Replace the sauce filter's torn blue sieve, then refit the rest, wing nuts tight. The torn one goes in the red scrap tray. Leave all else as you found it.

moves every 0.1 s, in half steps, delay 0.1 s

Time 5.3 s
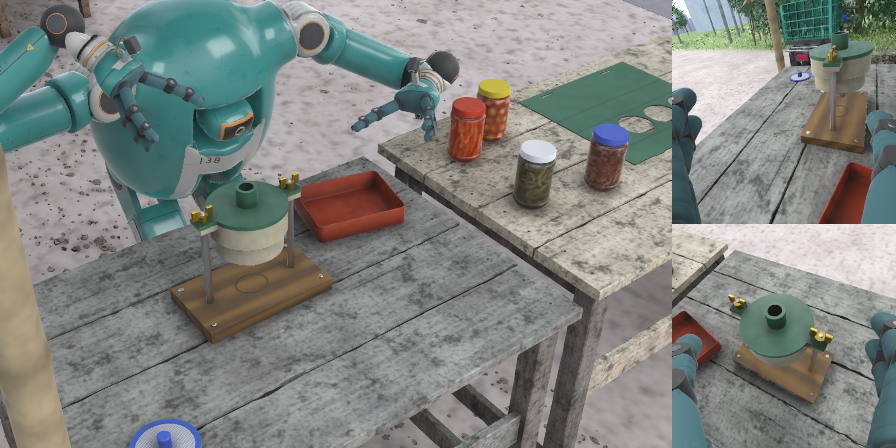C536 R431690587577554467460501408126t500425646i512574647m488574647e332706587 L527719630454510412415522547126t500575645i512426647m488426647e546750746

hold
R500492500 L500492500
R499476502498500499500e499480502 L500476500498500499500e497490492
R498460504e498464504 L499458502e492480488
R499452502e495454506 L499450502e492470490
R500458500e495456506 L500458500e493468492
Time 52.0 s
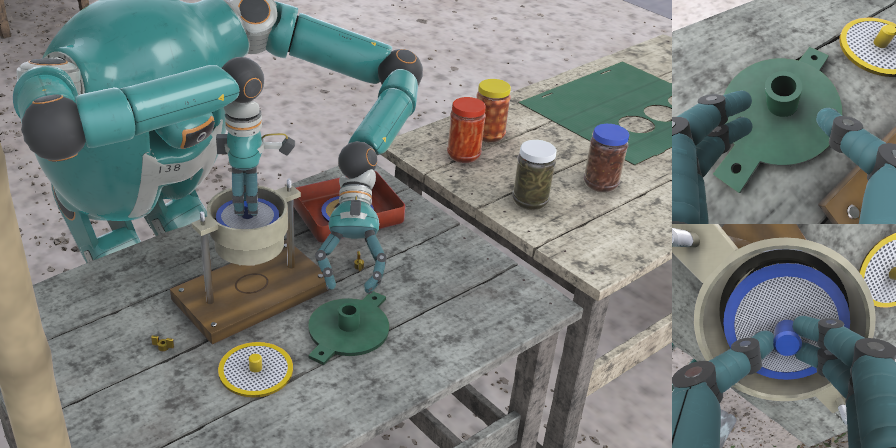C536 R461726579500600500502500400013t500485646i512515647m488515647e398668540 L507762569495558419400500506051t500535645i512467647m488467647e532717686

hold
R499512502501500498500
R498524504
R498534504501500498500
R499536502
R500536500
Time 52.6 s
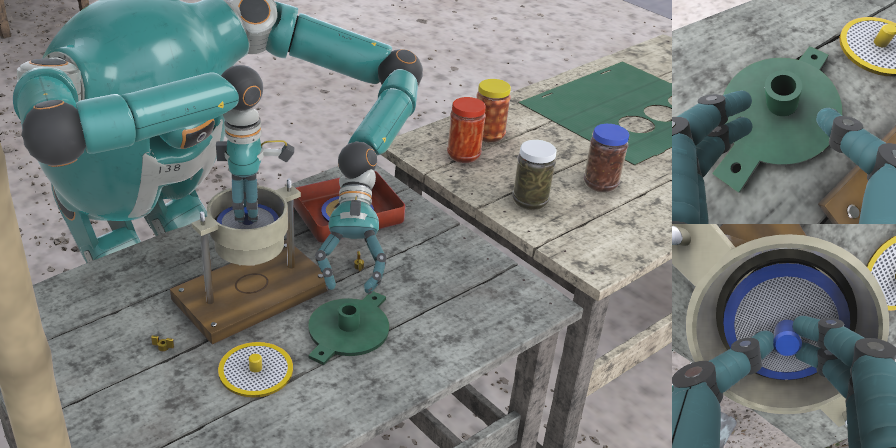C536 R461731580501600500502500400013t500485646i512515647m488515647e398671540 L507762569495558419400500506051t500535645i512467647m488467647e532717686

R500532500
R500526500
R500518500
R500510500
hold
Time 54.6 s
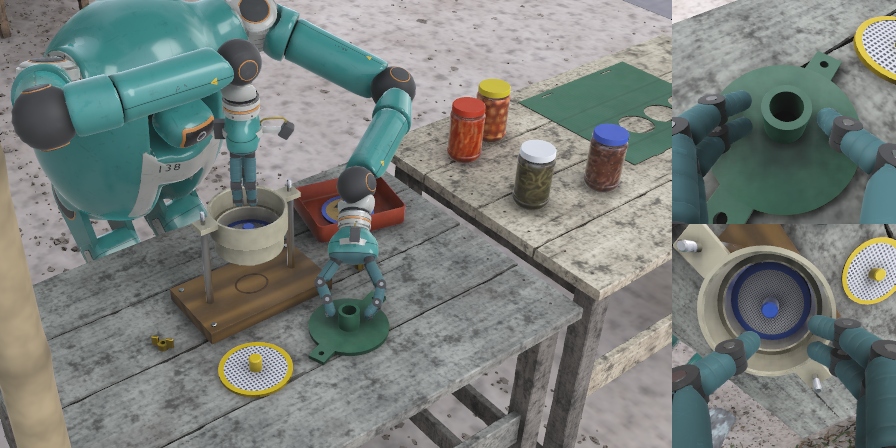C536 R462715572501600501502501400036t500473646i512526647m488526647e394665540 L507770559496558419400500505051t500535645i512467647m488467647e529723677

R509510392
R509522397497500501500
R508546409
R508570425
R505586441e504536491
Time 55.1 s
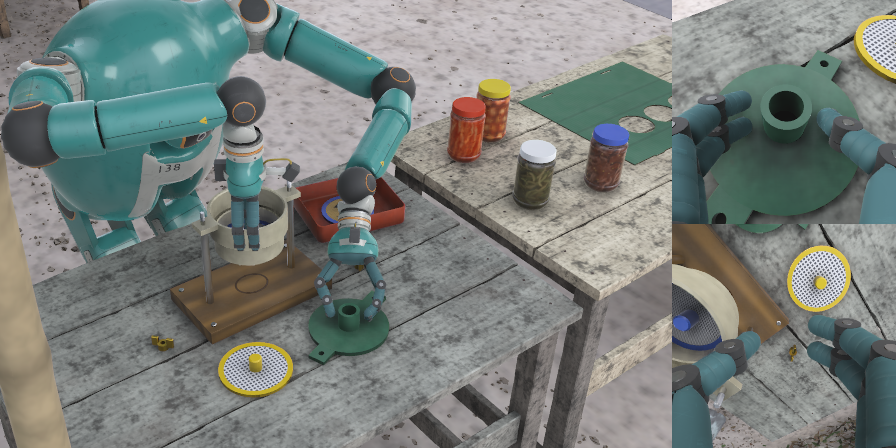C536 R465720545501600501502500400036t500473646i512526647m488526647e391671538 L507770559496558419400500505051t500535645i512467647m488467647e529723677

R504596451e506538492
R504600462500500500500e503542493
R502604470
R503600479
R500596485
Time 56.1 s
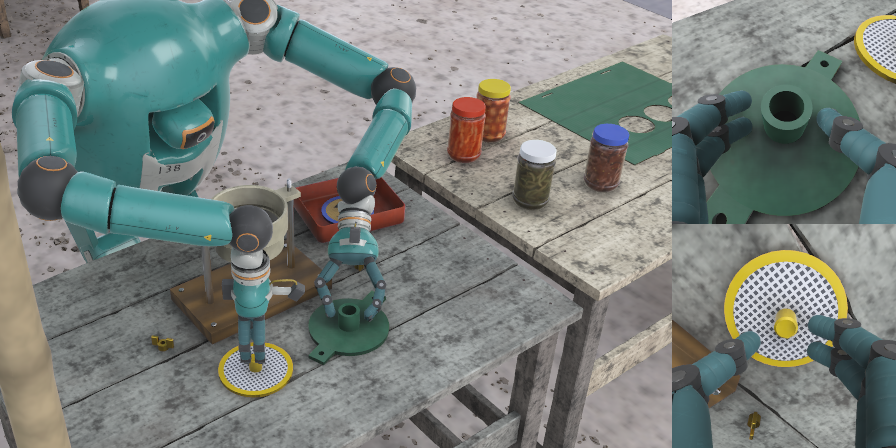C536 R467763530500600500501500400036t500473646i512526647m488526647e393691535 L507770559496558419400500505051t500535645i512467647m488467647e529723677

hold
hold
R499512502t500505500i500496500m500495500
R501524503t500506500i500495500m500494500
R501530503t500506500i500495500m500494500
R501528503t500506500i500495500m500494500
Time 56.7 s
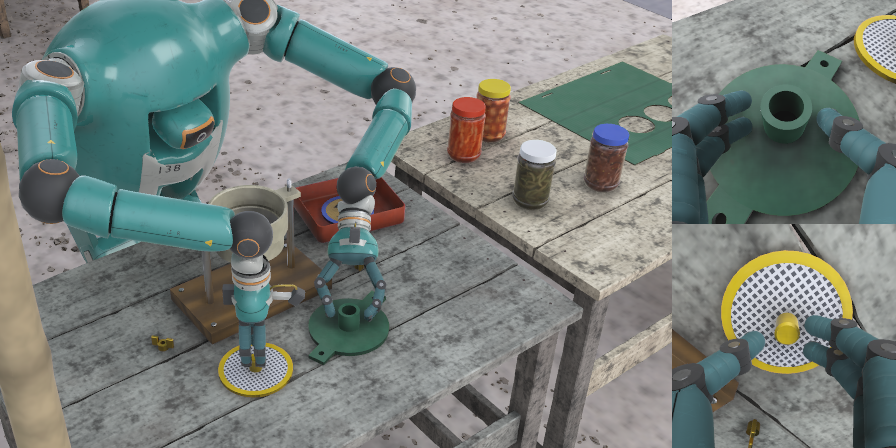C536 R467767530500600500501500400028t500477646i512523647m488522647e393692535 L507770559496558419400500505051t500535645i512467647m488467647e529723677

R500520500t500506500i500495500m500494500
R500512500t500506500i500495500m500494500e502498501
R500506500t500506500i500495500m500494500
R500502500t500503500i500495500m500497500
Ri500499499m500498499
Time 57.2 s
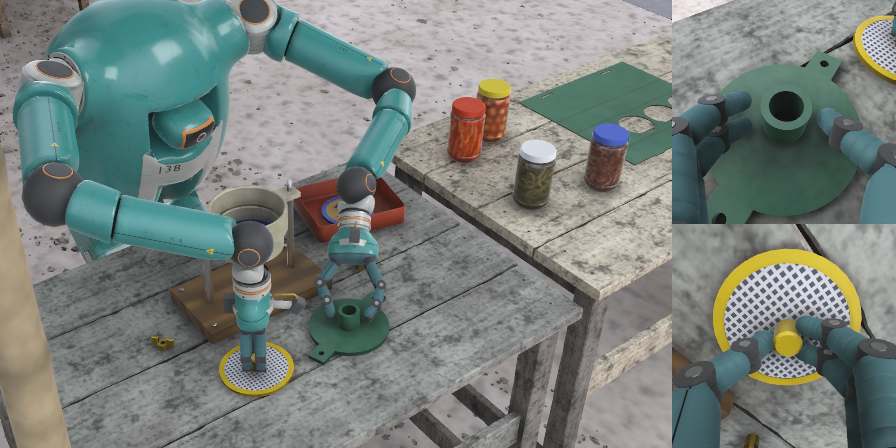C536 R467771530500600500501500400014t500484646i512517647m488515648e394694535 L507770559496558419400500505051t500535645i512467647m488467647e529723677

R500498500t500505498i500497499m500495498
R500484500t500507497i500496498m500494497
R500464500m500494498
R500446500i500495498m500494498
R500438500
R502446501
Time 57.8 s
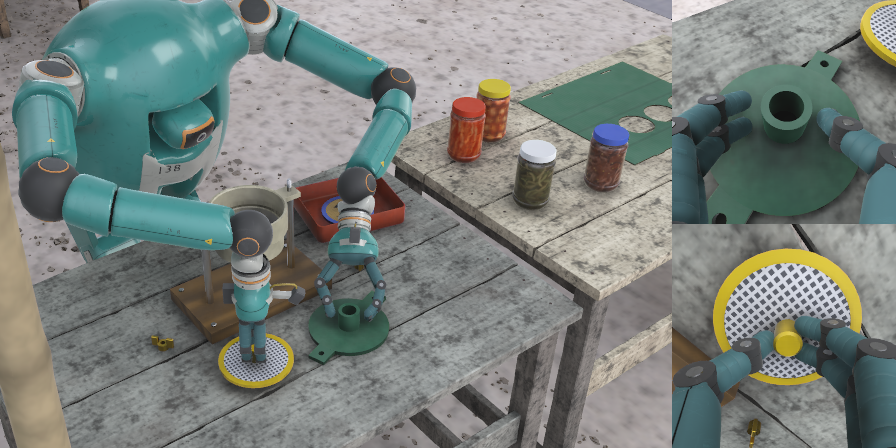C536 R467765530501600500501500400013t500485646i512516646m488515647e393691535 L507770559496558419400500505051t500535645i512467647m488467647e529723677

R500464500
R498482499i500497499
Rt500505498m500495498
hold
hold
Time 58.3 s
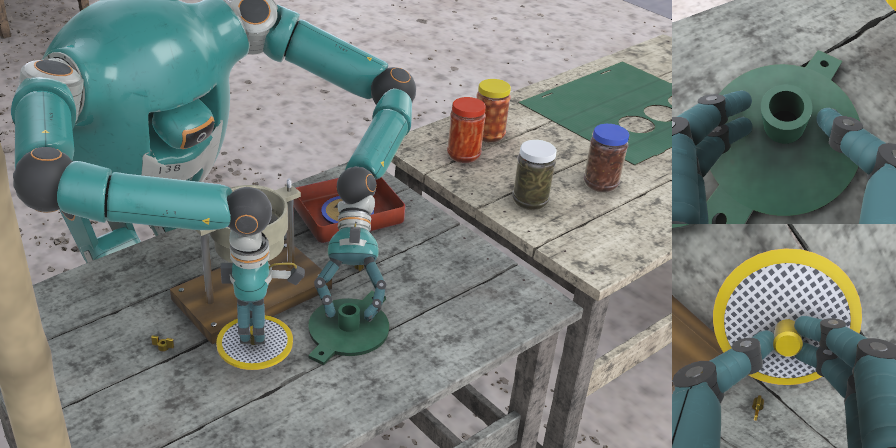C536 R467755530500600500501500400013t500485646i512516646m488515647e392687535 L507770559496558419400500505051t500535645i512467647m488467647e529723677

R500476504m500495499 Lt500495500i500505500m500505500
R500450509
R500422515e498460504 Lt500495500i500505500m500505500
R499408522e495450506 Lt500495500i500506500m500506500
R498398523 Lt500495500i500506500m500506500
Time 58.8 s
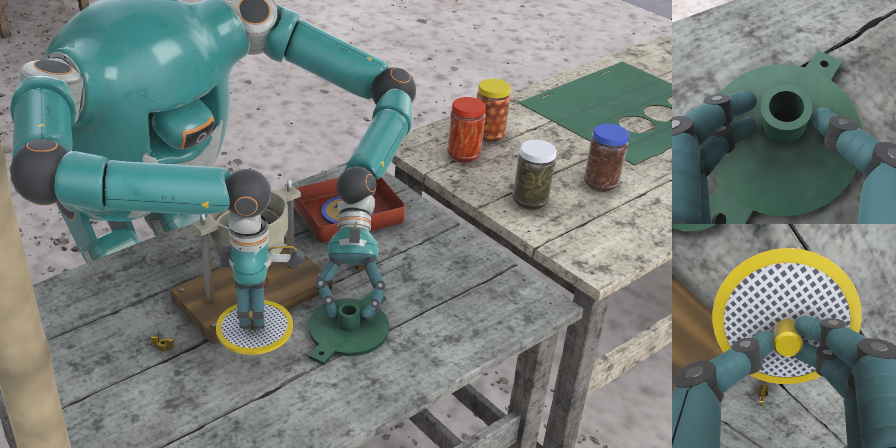C536 R467746532500600500501500400013t500485646i512516646m488515647e392683535 L507770559496558419400500505042t500530645i512472647m488471647e529723677

R498396523 Lt500495500i500506500m500506500
R498398530 Lt500501500i500506500m500506500
R497400536 Li500501500m500506500
R494416557 Lt500497499i500502499m500501499
R493438578e501460513 L500498500t500491498i500503498m500502498
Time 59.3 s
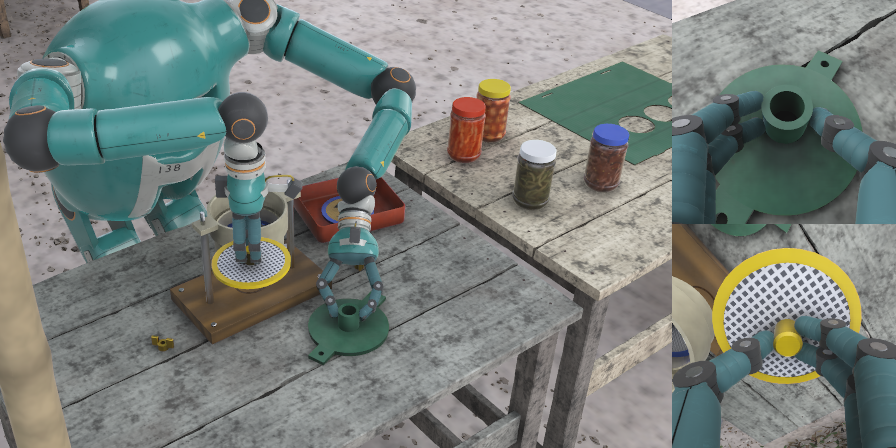C536 R466718540501600500501500400013t500485646i512516646m488515647e391670538 L507770559496558419400500505034t500529646i512477647m488479647e529723677

R491464593 L500482500i500504499m500501499
R491482603 L500462500m500503499
R491494608 L501444498t500494499i500505499
R491502603 L500436500m500504499e512458499
R493524584 L500446500e510462498
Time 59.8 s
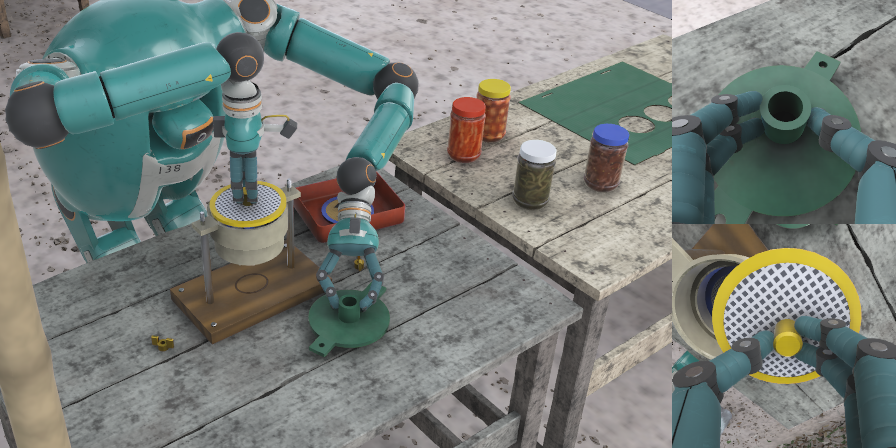C536 R463708562501600500502500400013t500485646i512516646m488515647e393663541 L507765559496558419400500505032t500526645i512476647m488478647e530719677

R494544563 L500462500e507474499
R496552533t500506498m500494498 L500482500
R500542511
R499526502
hold
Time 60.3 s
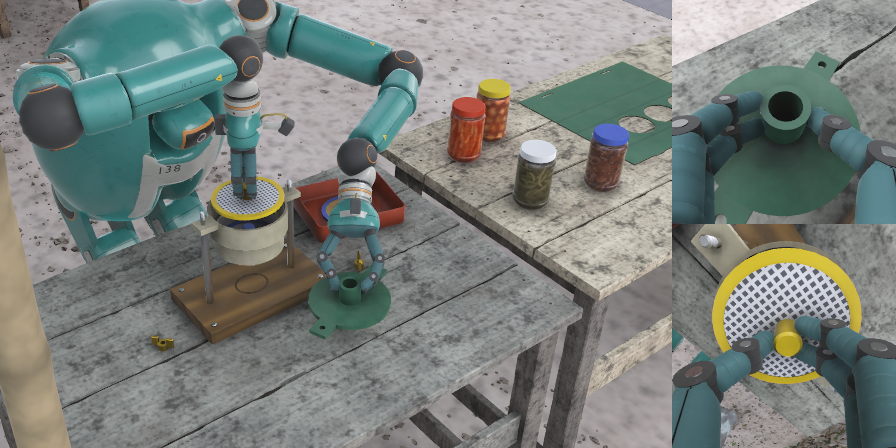C536 R461717579500600500502500400013t500485646i512516646m488515647e397665541 L507754559496558419400500505032t500526646i512476647m488478647e532713677

hold
hold
R500516500498500504500
R499534502498500505500
R499542502
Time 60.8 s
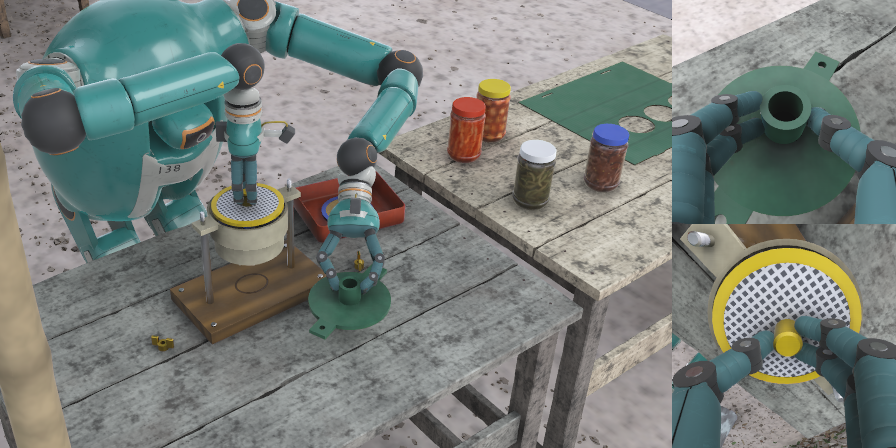C536 R461722580498600500502500400013t500485646i512516646m488515647e398666541 L507754559496558419400500505032t500526646i512476647m488478646e532713677

R500542500e502512496
R500536500
R500526500
R500514500
hold
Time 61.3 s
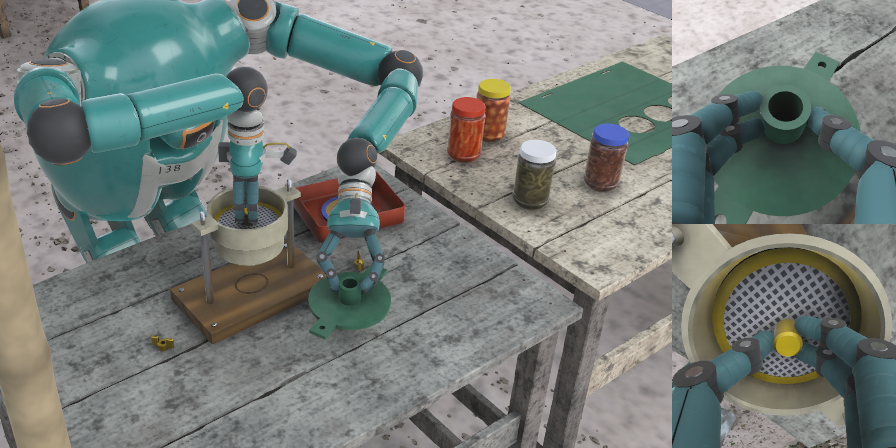C536 R461731580498600499501499400013t500485646i512516646m488515647e399670540 L507754559496558419400500505032t500526646i512476647m488478646e532713677

hold
Rt500505498m500495498 L500478500500502500500t500493498i500507498m500505499
R499498502t500502500i500499500m500498500 L502456501500504500500t500491498i500508498m500506499
Rt500499500i500501500m500501500 L502434501500508500500t500491497
R500496500t500498500i500502500m500502500 L501422503502510501500i500508498m500507498
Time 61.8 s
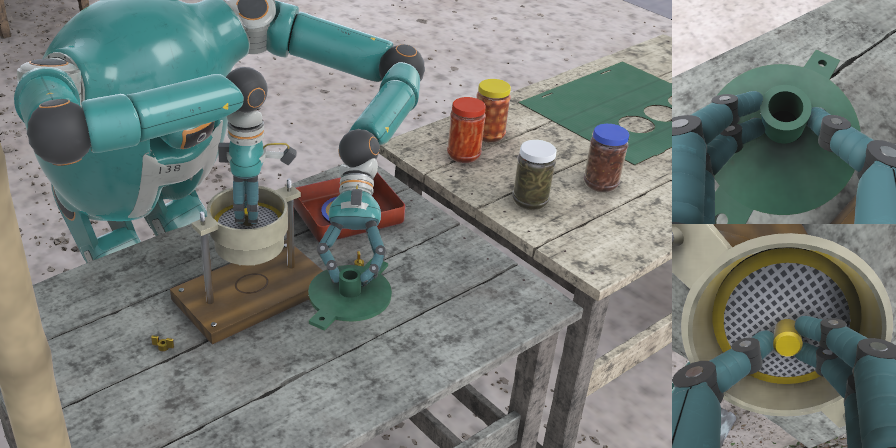C536 R461731580498600499501499400014t500485646i512517647m488515648e399670540 L507748559494558419400500507031t500525646i512477647m488478647e532710677

R500488500t500497500i500504500m500503500 L500408500502510501500t500491497e507432499
R500478500t500496500i500505500m500504500 L500406500502512501500e505434502
R500464500t500488500i500512500m500512500 L500404500500512500500e503442499
R499452497t500489499i500508500m500510499 L497406503500512500500e501452503
R493432492500502500500 L485412509500512500500e499458502
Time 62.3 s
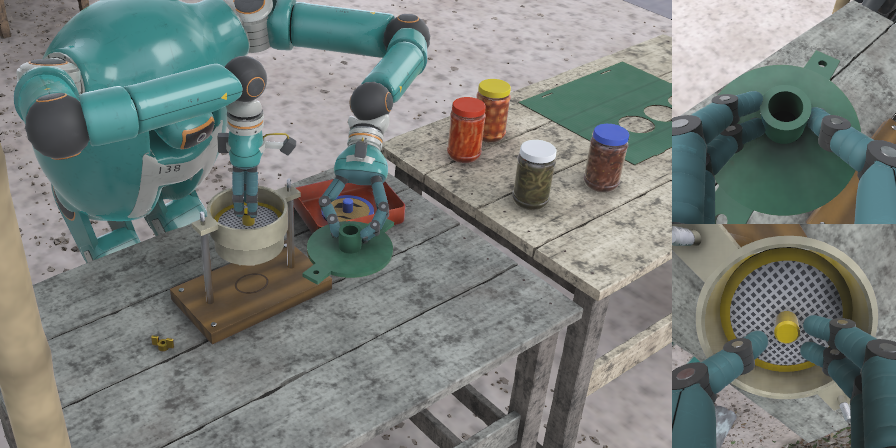C536 R461726580498600499502499400026t500479646i512523647m488521648e399668541 L507726559486559420401499516031t500525645i512477647m488478647e534694677

R483422484500506500500 L471424515500512500500e499464506
R461442460500508500500t500499500 L452444524500512500500
R439472440500508500500 L436460530498512499500
R427492428500510500500 L424480536499512502500
R427498428500510500500 L418490540499512502500
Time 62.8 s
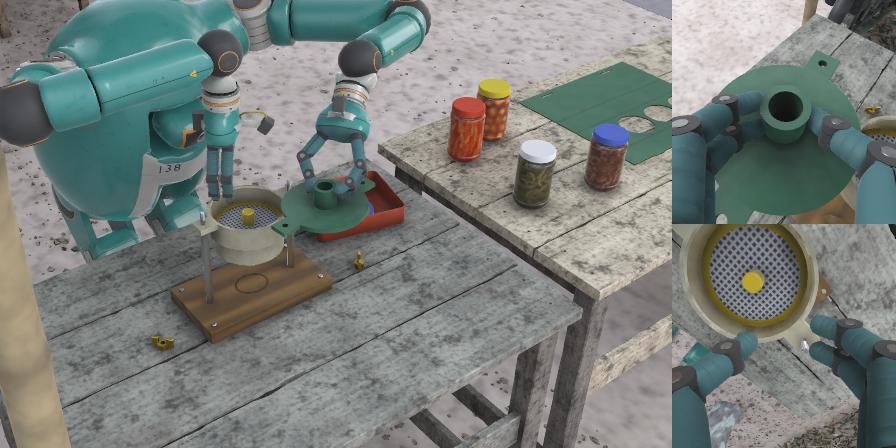C536 R451711569498600500495500400040t500471645i512528647m488528647e387662540 L494708565477558422404500529031t500525645i512477647m488478647e534686679

R429504428500510500500 L418498542499512502500e500490504
R429510428500510500500 L418500540497512501500
R432528432500510500500e411514504 L424504538497512501500
R439546440498510499500 L435506532499510502500
R453568453498508499500 L462520520499506502500
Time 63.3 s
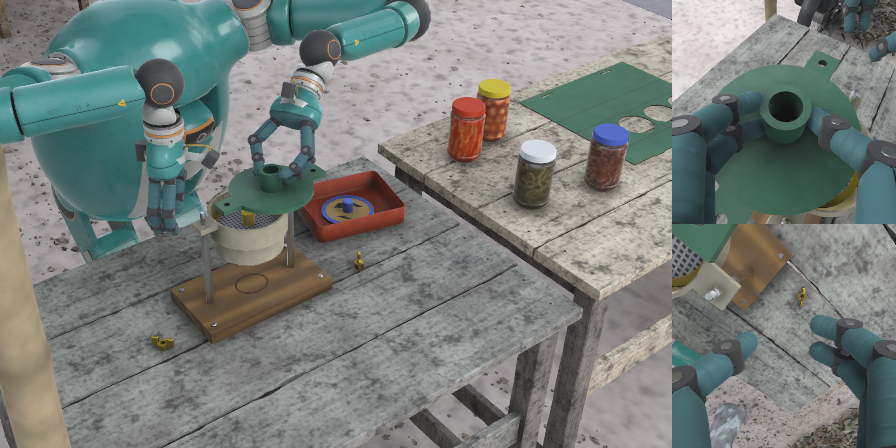C536 R432715550499600500486500401040t500471645i512528647m488528647e362666538 L472707575468557424408499539031t500525645i512477647m488478647e534684680

R466586467500508500500 L486530507500504500500
R480596480500510500500 L497520501
R489602491500510500500
R495602496500510500500
R498600499501508498500 L502500501
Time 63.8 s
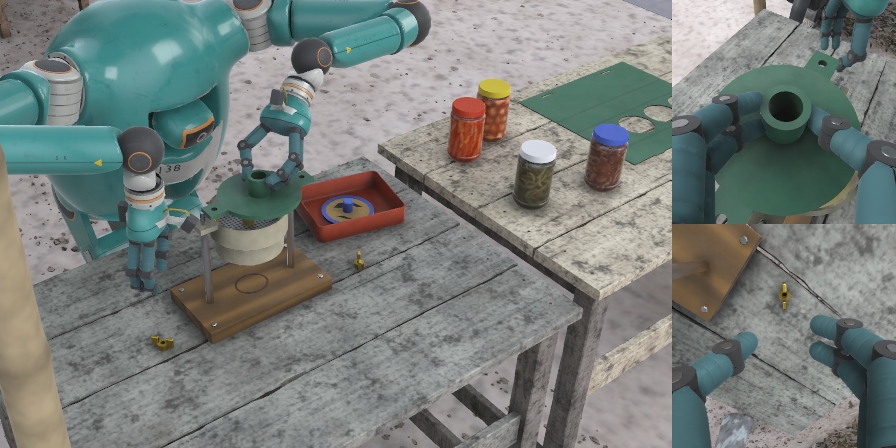C536 R426737543499600500478500402040t500471645i512528647m488528647e352674538 L469712576466557425409499541031t500525645i512477647m488478647e534687679

R500594500501508498500e508524493
R499586502
R502564501498502499500
R500546500
R500524500
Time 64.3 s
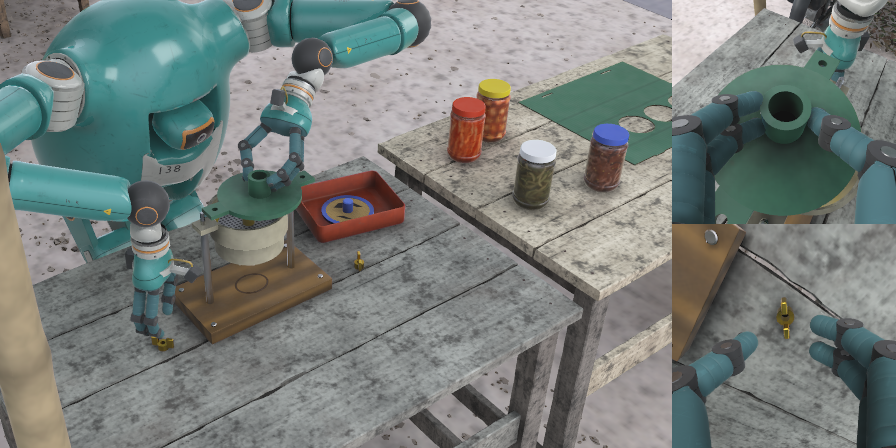C536 R426762543500600500472500404040t500471645i512528647m488528647e355681535 L469712577466557425409499541031t500525645i512477647m488478647e534687679

hold
hold
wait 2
L485500509
L472502518
L471506520501500498500
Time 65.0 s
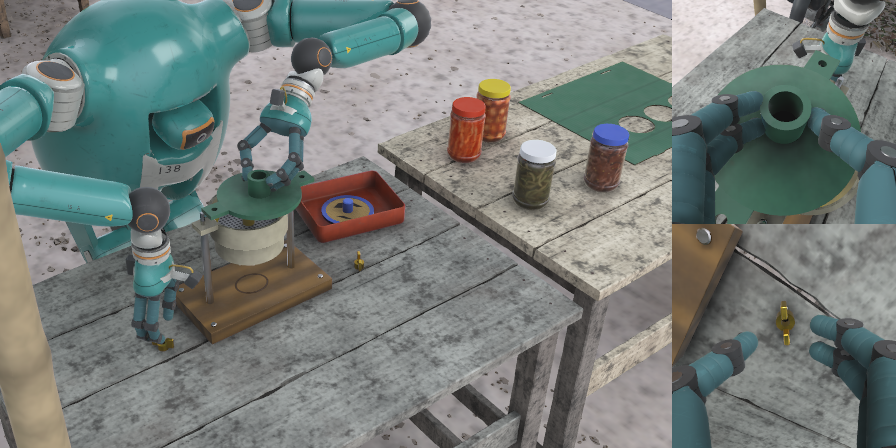C536 R426764543500600500472500404040t500471645i512528647m488528647e355682535 L468712577466557425409499541031t500525645i512477647m488478647e534687679

L477510516
L487516509
L496520505e498504499
L500520500
L500520500
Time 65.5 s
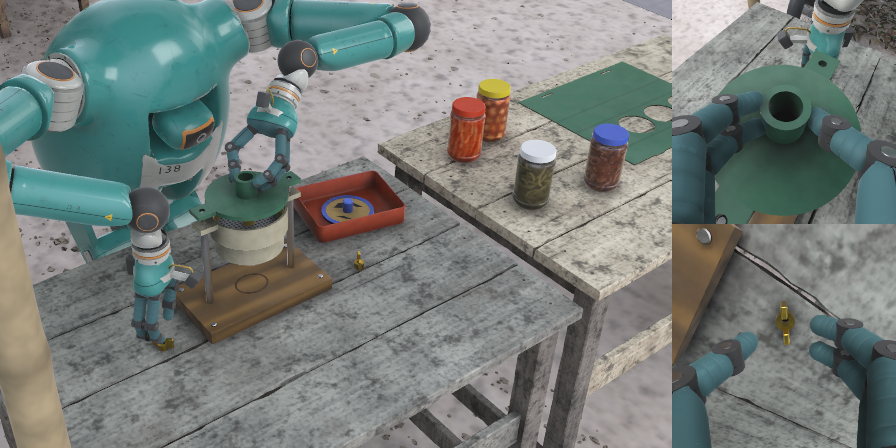C536 R426764543500600500472500404040t500471645i512528647m488528647e355682535 L463715581467557425409500541031t500525645i512477647m488478647e534688678

L500522500
L500518500
L500510500
hold
hold
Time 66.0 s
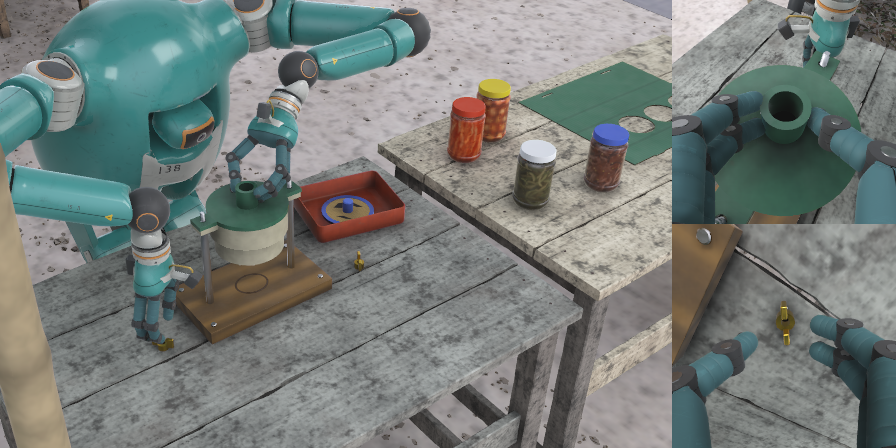C536 R426764543500600500472500404040t500471645i512528647m488528647e355682535 L463720580467557425409500541031t500525645i512477647m488478646e534691678

Lt500495499i500504499m500503499
Lt500501500i500501500m500501500
Lt500502500i500498500m500498500
Lt500503500i500497500m500497500
Lt500503500i500496500m500496500
Lt500504500i500495500m500493500
Lt500502500
hold
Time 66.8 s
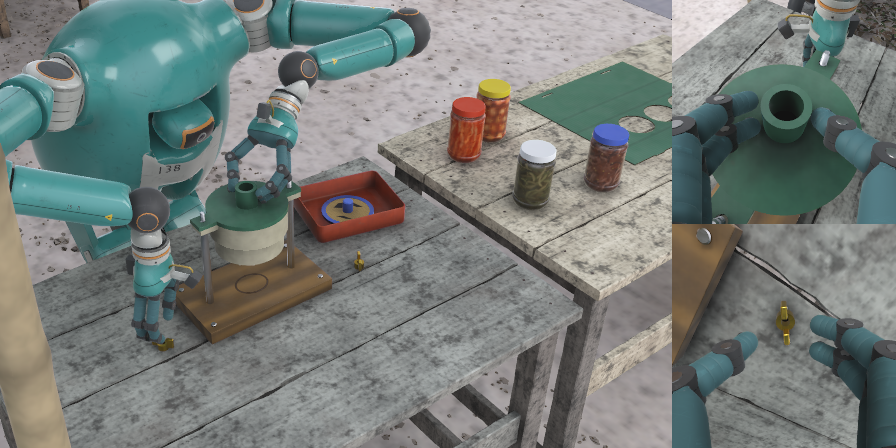C536 R426764543500600500472500404040t500471645i512528647m488528647e355682535 L463720580467557425409500541040t500530646i512472647m488474647e534691678

hold
hold
L502496505
L506488516
L513480525
L516474533
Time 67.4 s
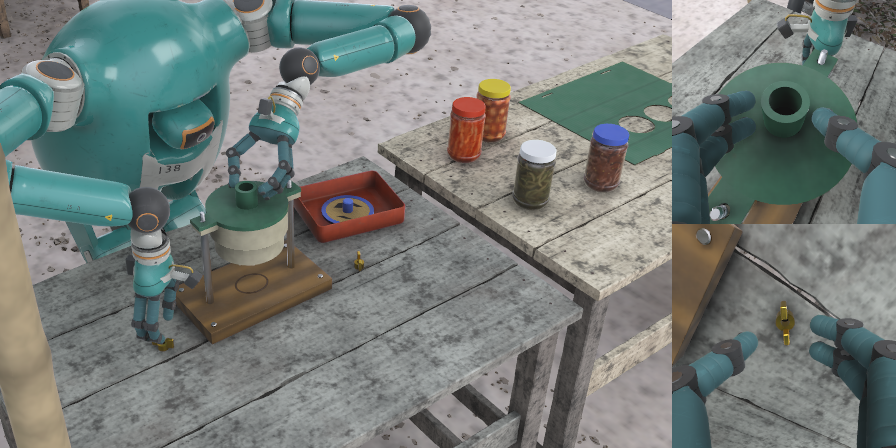C536 R426764543500600500472500404040t500471645i512528647m488528647e355682535 L463719582466557425409500541044t500531646i512470647m488470647e534691679

L523468537504500500500
L533460535513498499500
L552464530521494498500
L572480521528490497500
L584492518532488497500
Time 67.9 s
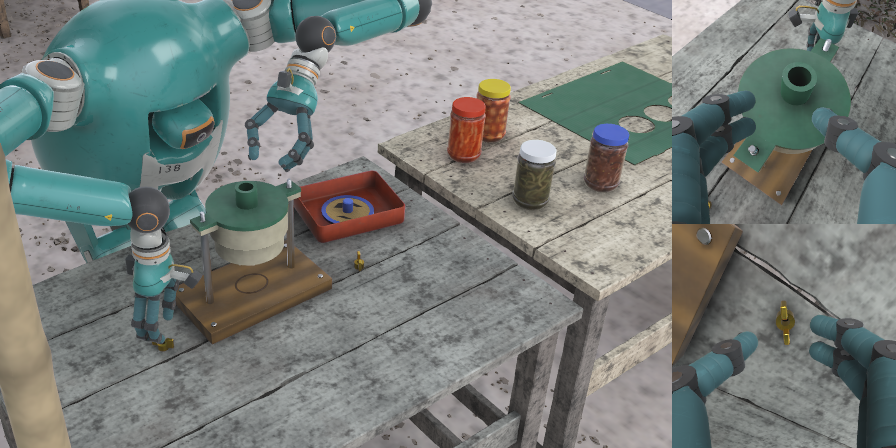C536 R426764543500600500472500404040t500471645i512528647m488528647e355682535 L472711591468564430408497538044t500531646i512470647m488470647e535681691

L587500517534488498500
L586508515532488497500
L581520515533488495500e499486497
L573536513533486495500
L562556508532486492500
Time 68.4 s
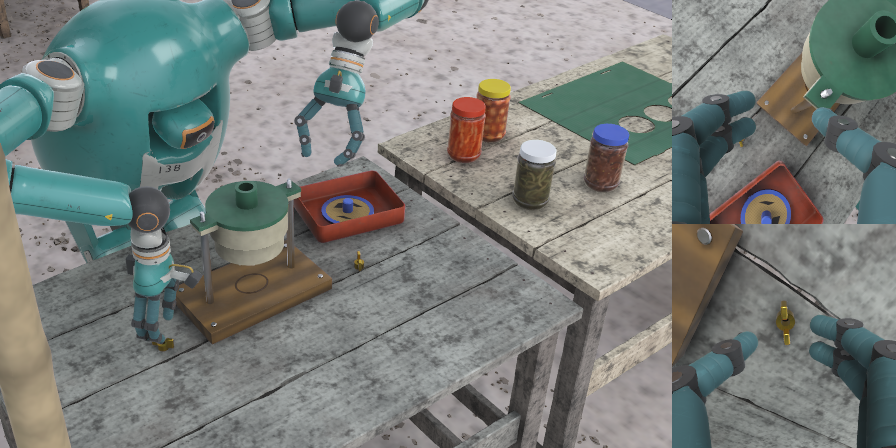C536 R426764543500600500472500404040t500471645i512528647m488528647e355682535 L497713597478584451404488524044t500531646i512470647m488470647e535677695

L552572506532484492500
L546578505530484492500
L535582505530484492500
L527586503531484490500
L515588500529484489500e493516447
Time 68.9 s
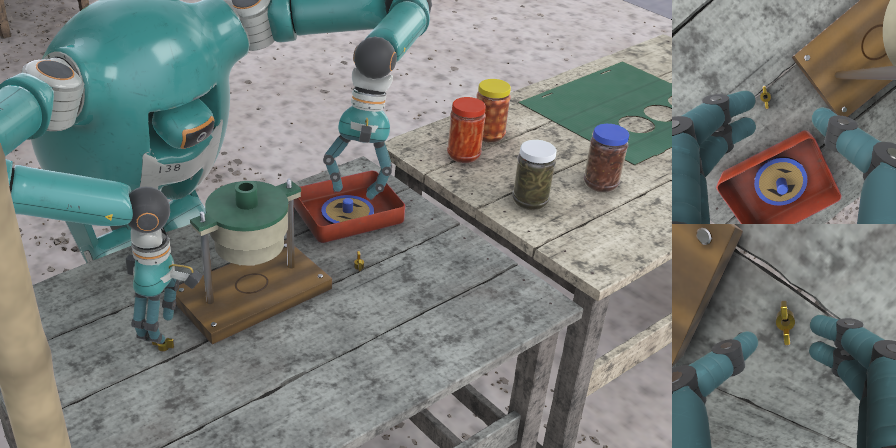C536 R426764543500600500472500404040t500471645i512528647m488528647e355682535 L509733600488596476401490507044t500531646i512470647m488470647e535680687

L505592498530484487500
L501592498525484487500
L499588497520488489500
L500576500514492493500
L500558500
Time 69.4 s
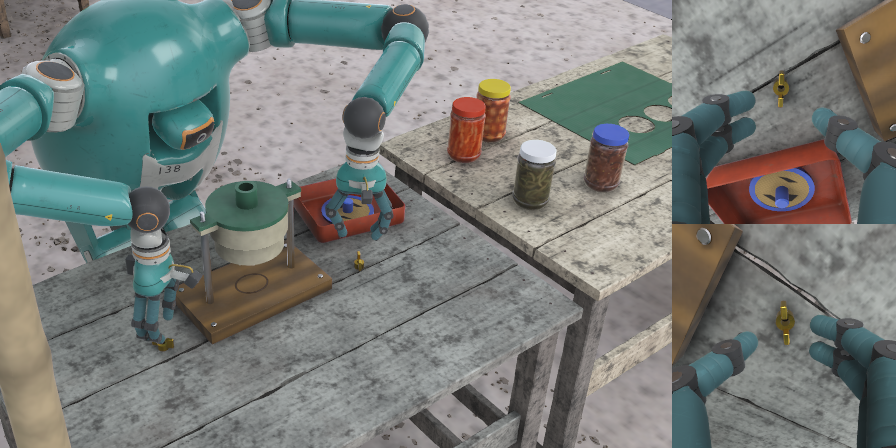C536 R426764543500600500472500404040t500471645i512528647m488528647e355682535 L511758600499600499400499492044t500531646i512470647m488470647e533688673

L500534500
L500514500500500500500
hold
hold
R500518500500498500500t500504500i500496500m500496500 L500516500500502500500t500496500i500505500m500504500
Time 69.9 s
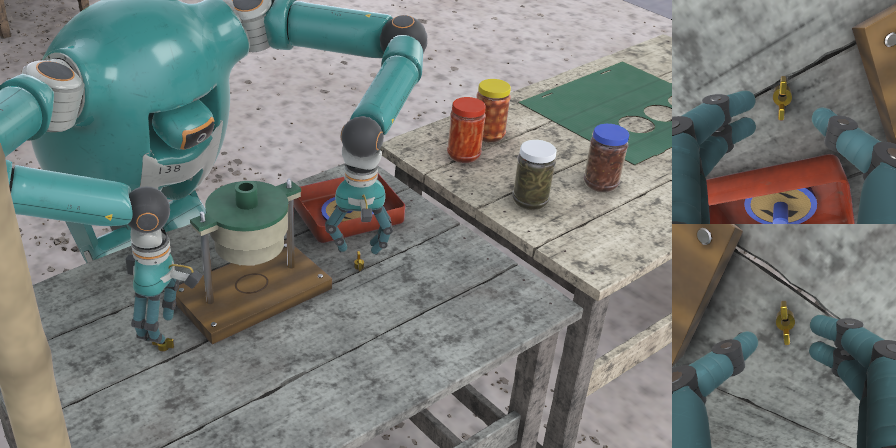C536 R426764543500600500472500404040t500471645i512528647m488528647e355682535 L511764600500600500400500491044t500531646i512470647m488470647e532692670

R500534500500494500500t500505500i500495500m500495500 L500530500t500495500i500506500m500505500
R499540502500494500500t500505500i500495500m500495500 L500538500500502500500t500495500i500506500m500505500e499514497
R499536502500496500500t500505500i500495500m500495500 L503534499t500495500i500506500m500505500e499510497
R498528499t500505500i500495500m500495500 L502528501t500495500i500506500m500505500
R500518500t500505500i500495500m500495500 L499518502t500495500i500506500m500505500
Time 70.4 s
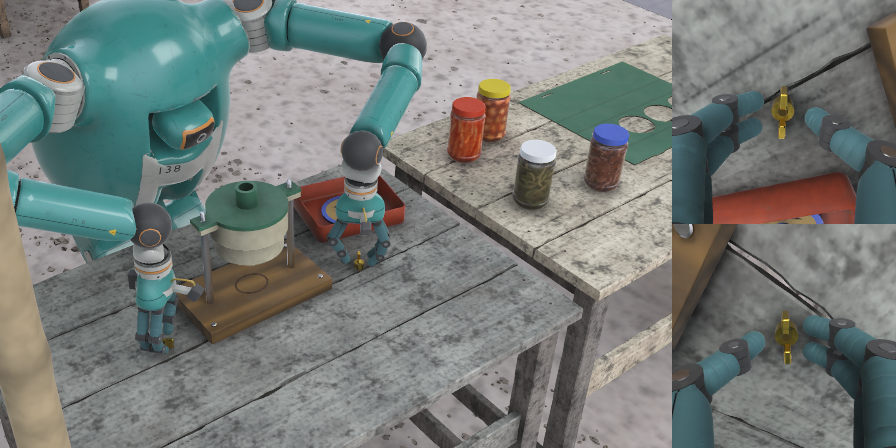C536 R426772543500600500476500403027t500477645i512522647m488522647e357686534 L511772600500600500400500493031t500524646i512477647m488476647e532695669

R500508500t500505500i500495500m500495500 L498508499t500495500i500506500m500505500
Rt500505500i500495500m500495500 Lt500495500i500506500m500505500
Rt500505500i500495500m500495500 Lt500495500i500506500m500505500
Rt500505500i500495500m500495500 Lt500495500i500506500m500505500
Rt500505500i500495500m500495500 Lt500495500i500506500m500505500
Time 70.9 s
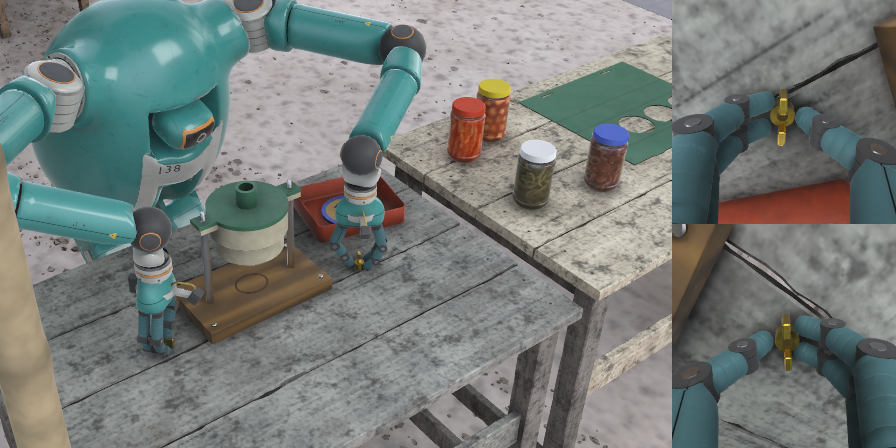C536 R426773543500600500476500403015t500483645i512516647m488515647e357686534 L511774600500600500400500492016t500517646i512485647m488483647e532696669

Rt500505500i500495500m500495500 Lt500499500i500502499m500505500
Rt500502499i500499499m500499499 Lm500505500
R499502497t500506497i500496498m500497498 L500498500m500505500
R499488497t500510496i500494497m500494497 L501484498t500497499i500503499m500501499
R499470497t500511495i500492497m500492497 L501466498t500492497i500506498m500503498
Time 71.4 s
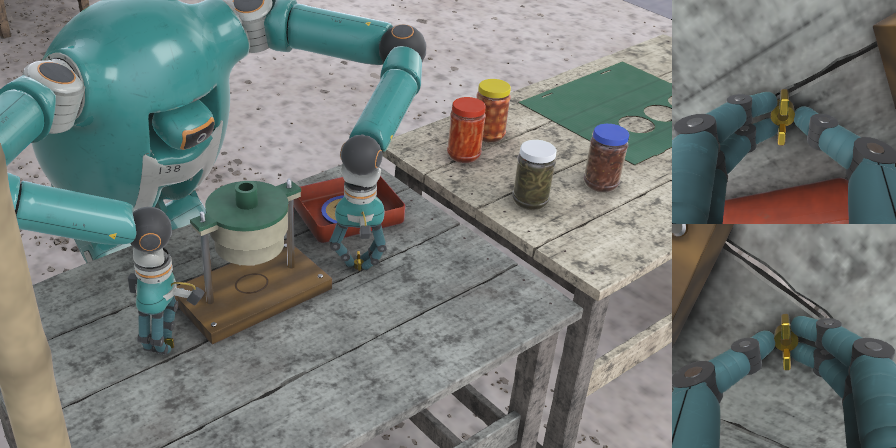C536 R426773543500600500476500403010t500485645i512513647m488512646e357687534 L511773600500600500400500493012t500516646i512487647m488489647e532696669

R500448500t500510496 L500448500t500488495i500509497m500505497
R499438502i500491497m500492497 L501440503t500489496m500506497
R502458501 L500458500
R500486500 L500486500i500509497m500507498
Li500510497
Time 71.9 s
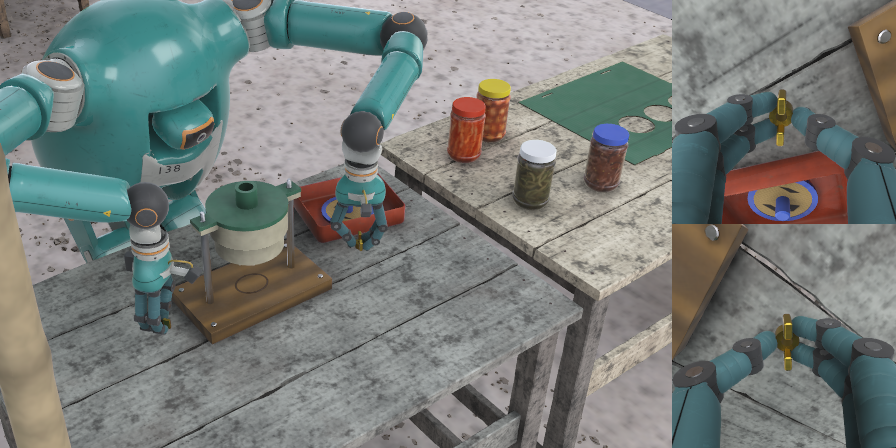C536 R426762543500600500476500403009t500487645i512513646m488512646e355682535 L511762600500600500400500493009t500514645i512487647m488489646e532691671

hold
R500496500500498500500 L500496500t500490496i500510496m500507497
R504480502500492500500e501488503 L496480500500496500500
R506460505500486500500e498478504 L490458498500492500500
R509436509500478500500 L486434496500486500500
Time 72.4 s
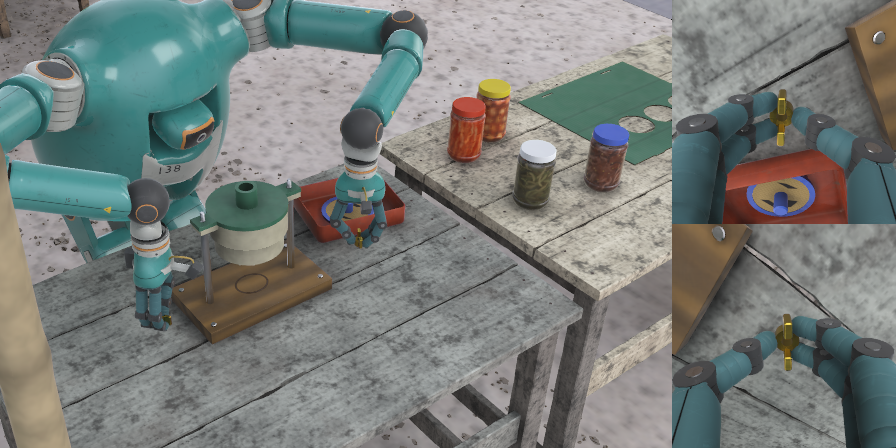C536 R426759543500600500480500402009t500487645i512513647m488512646e355681535 L511759600500600500400500490009t500514645i512487647m488489646e532690671

R510418511500472500500 L482418496500482500500
R512406512500468500500 L479408497500480500500e493452497
R514402513502466501500 L477402496500478500500e488444492
R514400513502464501500 L478400495500478500500
R514400513500466500500 L478400495500478500500
